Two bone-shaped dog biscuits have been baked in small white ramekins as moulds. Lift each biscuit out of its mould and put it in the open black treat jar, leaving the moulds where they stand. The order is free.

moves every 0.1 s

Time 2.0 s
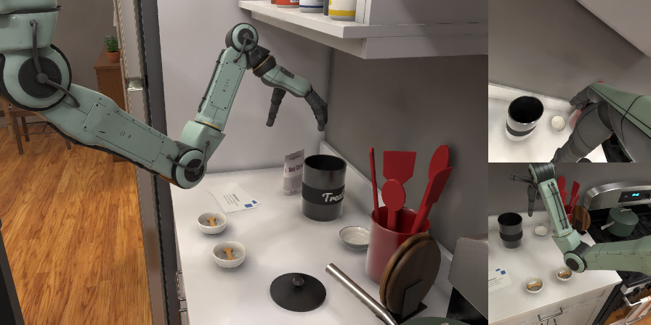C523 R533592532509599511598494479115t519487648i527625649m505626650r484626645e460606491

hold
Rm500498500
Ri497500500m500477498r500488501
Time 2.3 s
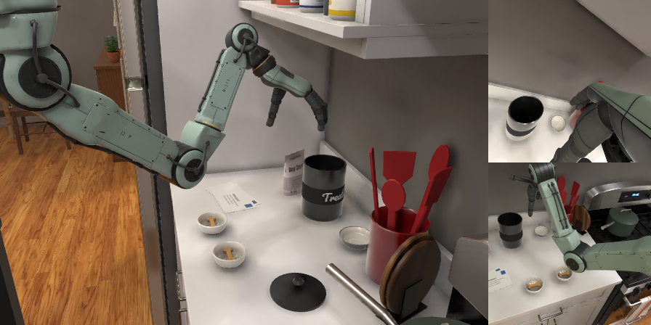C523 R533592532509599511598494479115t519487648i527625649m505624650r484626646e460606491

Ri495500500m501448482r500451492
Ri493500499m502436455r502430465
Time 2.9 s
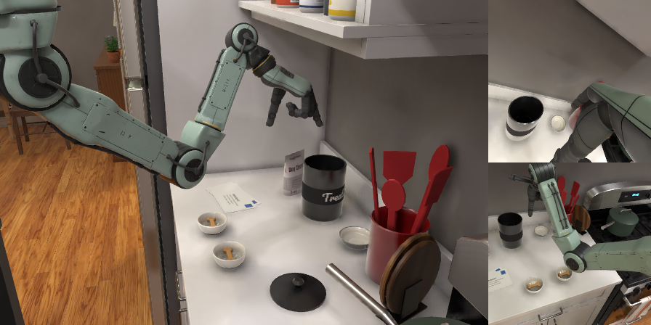C523 R533592532509599511598494479081t520487647i520621650m508553595r486548581e460606491

Ri500501500
R497503497500500498500t500503501i500497500m500500496r500500499
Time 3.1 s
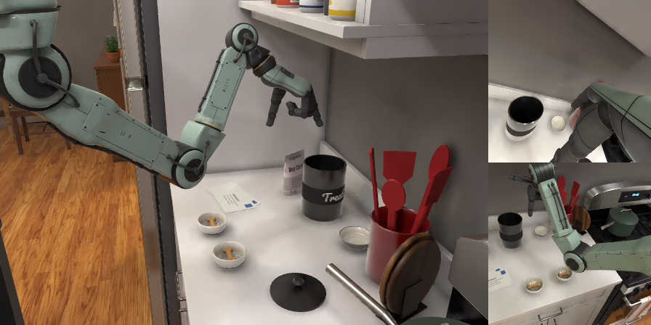C523 R533592532509599511598493479081t520487648i520621650m507552591r487548580e460606491

R492507494501499495500t500507501i500494500
R486512491502498493500t500510501i500491500
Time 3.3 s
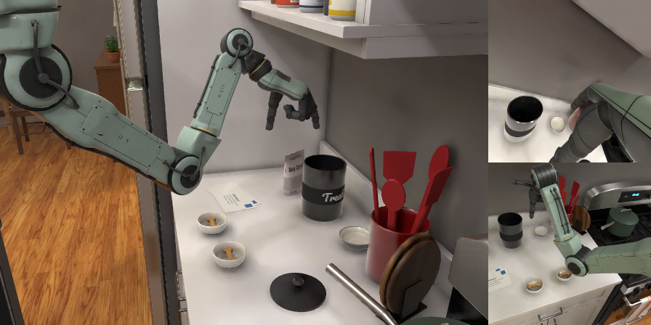C523 R531594531514598512597489480073t520492649i520615650m508553590r487548580e458609489

R482516488502497491500t500511500i500490500
R481518486501497490500t500510500i500490500
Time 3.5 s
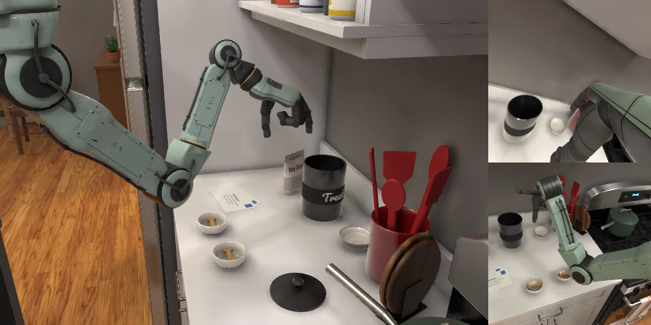C523 R527598528521597514597482482062t520499649i520609650m508553590r487548580e452616485

R481519486501497491500t500510500i500490500
R481519487500497492500t500510500i500490500
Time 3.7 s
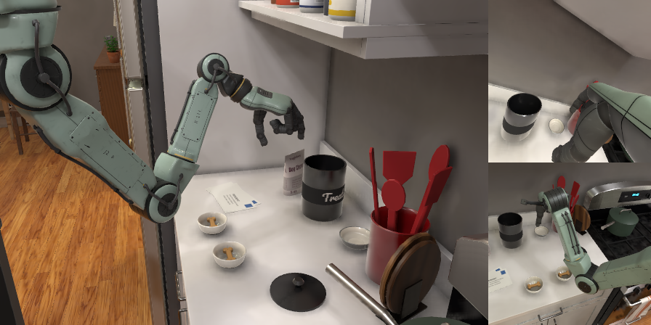C523 R523601525527595515596475484053t520505649i520602650m508553590r487548580e445622480

R482519487499497493500t500511500i500489500
R482519487498496494500t500511500i500489500
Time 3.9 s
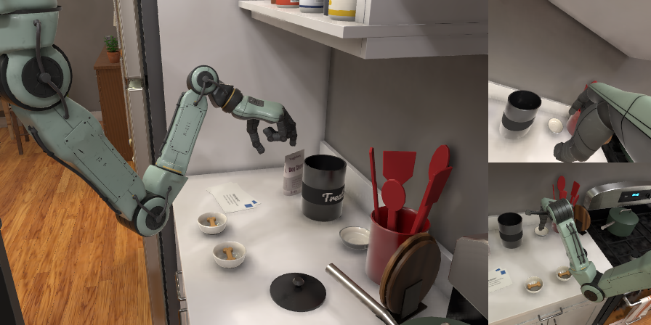C523 R520604523531594515595471486045t520510649i520597650m508553590r487548580e439628474

R482520487498496495500t500510500i500489500
R482520487497497495500t500510500i500489500
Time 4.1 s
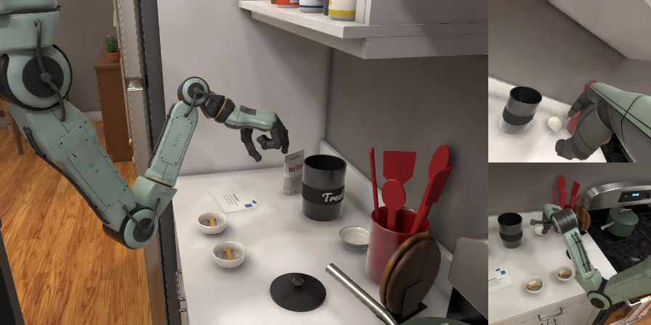C523 R516609520534593514594467490035t520517649i520590650m508553590r487548580e433632468

R483520488497497496500t499510500i500489500
R483519488496496497500t500510500i500495500
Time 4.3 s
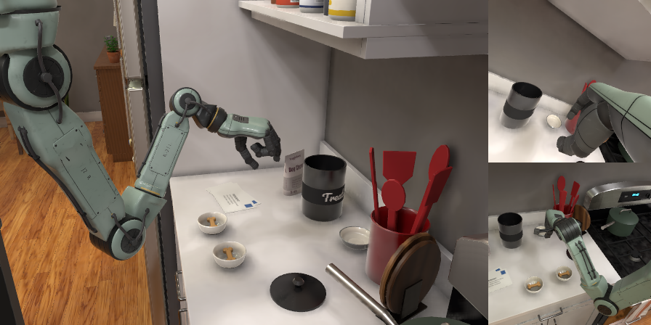C523 R512614516537592512593463494024t519525649i520582650m508553590r487548580e427635462

R483520488495496498500t500506500i500499500
R483520488494496499500t501507499i501490498m500500499r500500499
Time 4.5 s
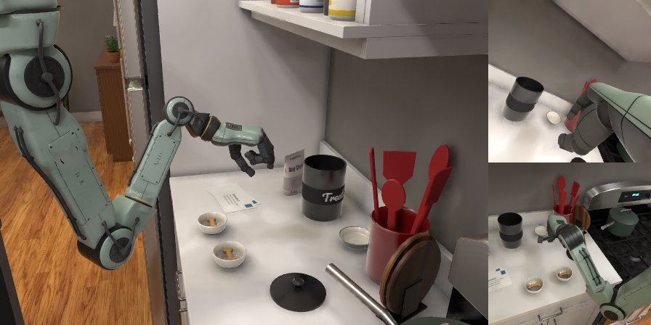C523 R508618513539592510592461498019t519529649i520582650m508553590r487548580e422638456

R484520488494496500500t500500499i500498500m500499500r500500501
R484519488493496500500t500502500m500500501r500500501
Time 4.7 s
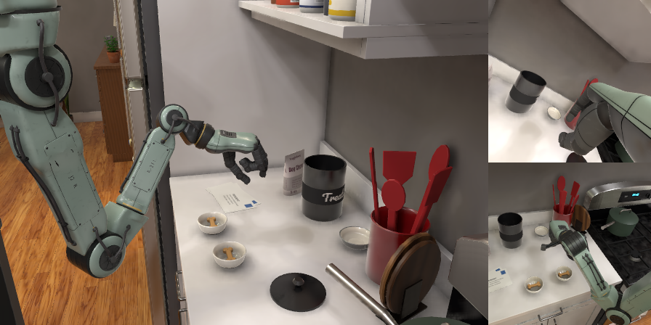C523 R504623510539592507592461503015t520530648i521577650m508552589r487548580e417639451

R484519489492496501500t500507499i500495499m500500499r500500499
R484520489492496502500t501517496i502484495m500500496r500500496
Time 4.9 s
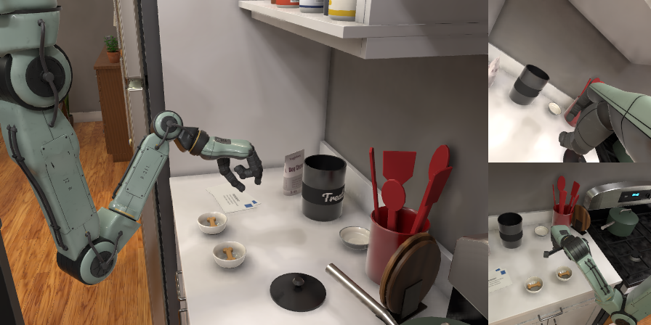C523 R501627508538593502592462509010t520535648i521575649m508552589r487548579e414640447

R485520489492497502500t500500501i500502500m500500501r500501500
R485520490491497503500m500500502r500500502
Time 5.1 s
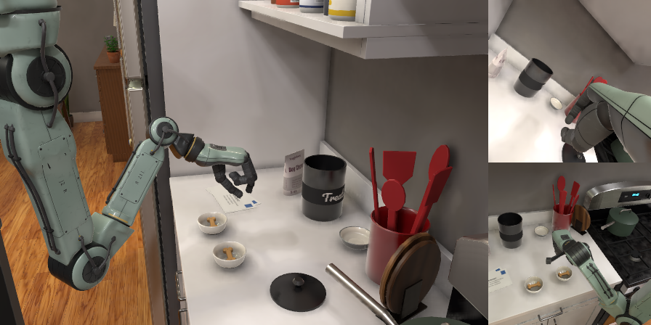C523 R497632505537593497592464513005t520538648i521573648m508552589r487549578e411641443

R485520490490496504500r500500502
R485521490489496505500
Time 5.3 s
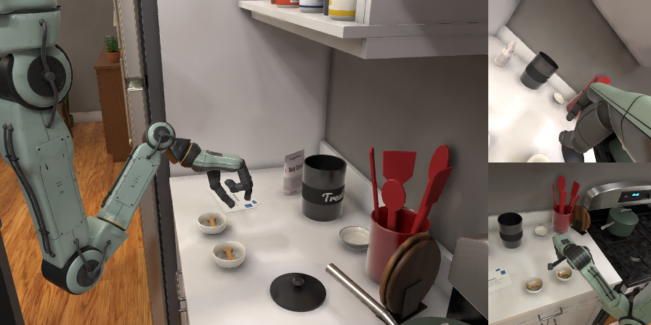C523 R494636503534594490593468519014t520533649i521579650m508552590r487548580e409641440

R485521490488496505500t500499500
R487518491489497505500
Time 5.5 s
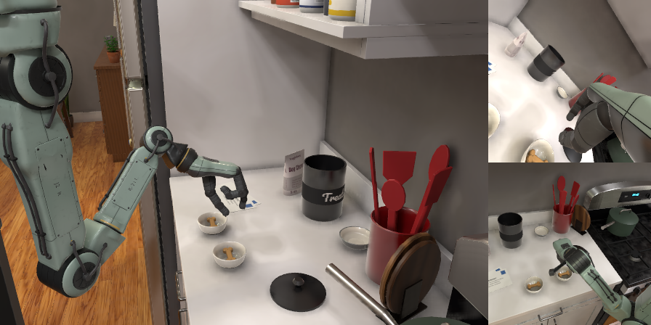C523 R491640501532594485593472523014t520533649i521579650m508552590r487548580e407641438

R490515493492498504500
R493509496495499503500
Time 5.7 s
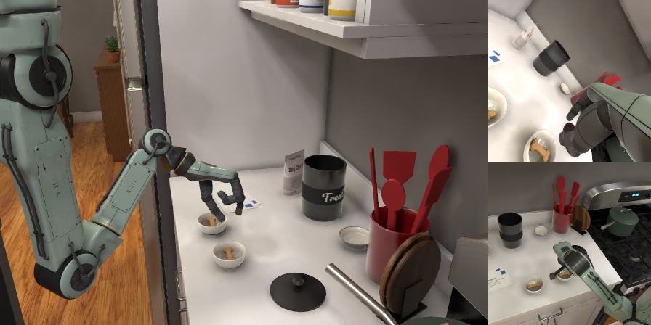C523 R488644499529593478594477527014t520532649i521579650m508552590r487548580e406641437

R497503498
hold
R500500500
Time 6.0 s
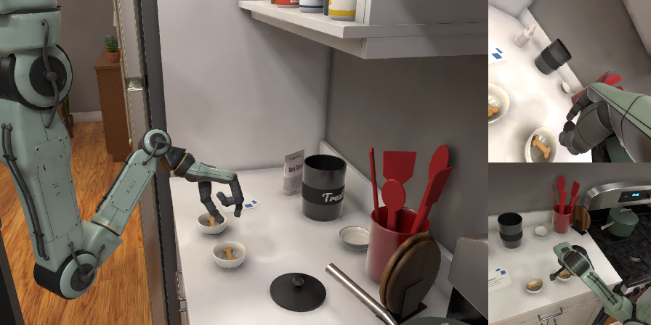C523 R488644498528593477594478527014t520532649i521579650m508552590r487548580e406641436

hold
hold
R501505499498500501500
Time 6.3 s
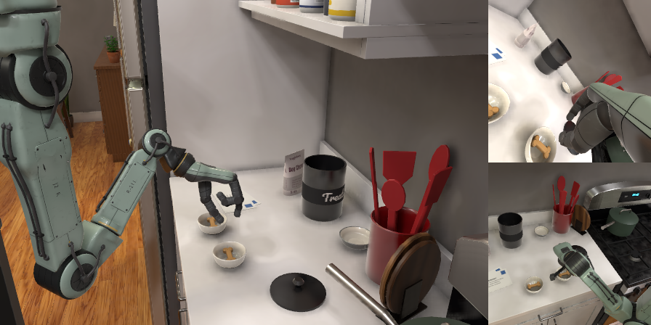C523 R488644498528593477594479527014t520532649i521579650m508552590r487548580e406641436

R501510498497501503500
R502517496495502506500
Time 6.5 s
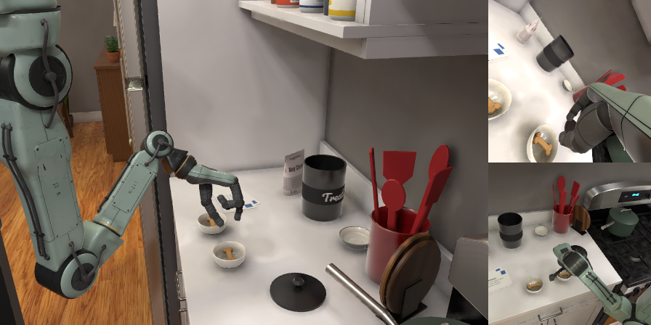C523 R488647497525593474595482527014t520532649i521579650m508552590r487548580e407641437

R502524494493503507500
R503527494493503507500
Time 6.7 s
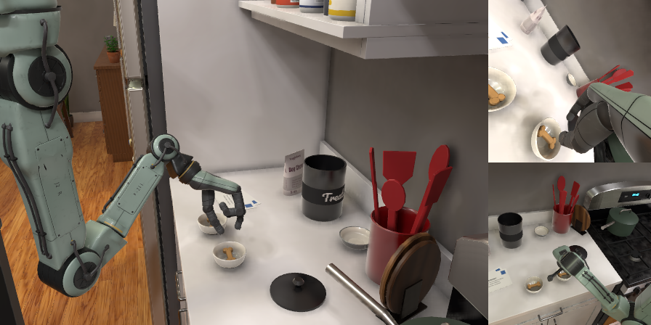C523 R488653496519593468596489525014t520532649i521579650m508552590r487548580e407641438

R502527494493503508500
R502523494495503506500
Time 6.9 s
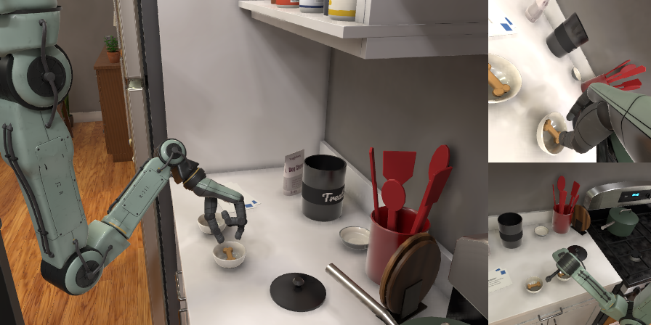C523 R488659494512592463597496523014t520532649i521579650m508552590r487548580e408641439

R502519495496502504500
R501517496
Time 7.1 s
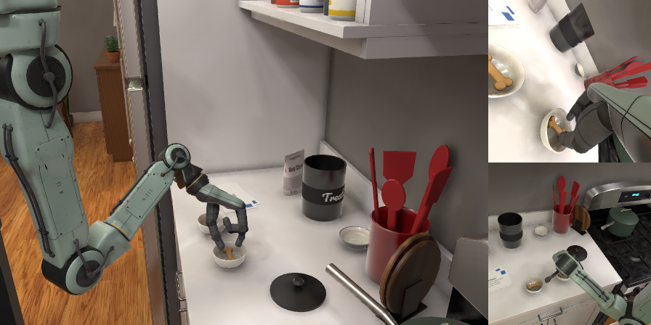C523 R489663493510591461598499522014t520532649i521579650m508552590r487548580e409641440

R500516497499500501500
R500515497
